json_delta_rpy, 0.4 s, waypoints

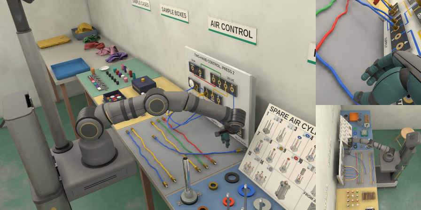R 583 -126 57, 0 -1 -100, 33 95 -1, 22, tips 13 22 104, 18 56 106, 3 57 106. Base. Camera -78 -1028 881, 33 81 -48, 89 -44 -12

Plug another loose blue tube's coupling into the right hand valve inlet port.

{"arm": {"position": {"x": 3.1, "y": -1.3, "z": -48.8}, "rotation": {"roll": 0.7, "pitch": 0.1, "yaw": 0.0}, "thumb": {"thumb_x": -0.6, "thumb_y": 0.3, "thumb_z": 0.1}, "index": {"index_x": 0.0, "index_y": -0.1, "index_z": 0.0}, "middle": {"middle_x": 0.5, "middle_y": -0.4, "middle_z": -0.4}}, "base": {"forward": 0.0, "left": -0.1, "turn_left": 0.0}}
